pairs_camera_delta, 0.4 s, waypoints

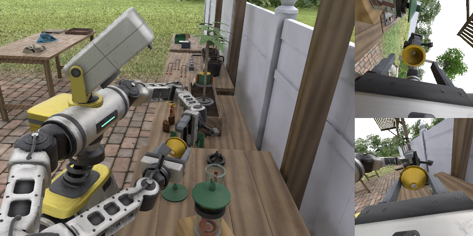R -7 94 840, 33 -41 85, 94 17 -28, 70. L 9 73 881, -33 41 -85, 3 -90 -44, 95. Base. Camera 726, 3 -90 -44

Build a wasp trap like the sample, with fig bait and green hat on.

R: position x=+0 y=+0 z=+0 rotation rx=-0.1 ry=+0.0 rz=+0.1 grip=-6 | L: position x=-9 y=+12 z=-24 rotation rx=-0.4 ry=-0.1 rz=+0.2 | base forward=+0 left=+0 turn_left=+0.0
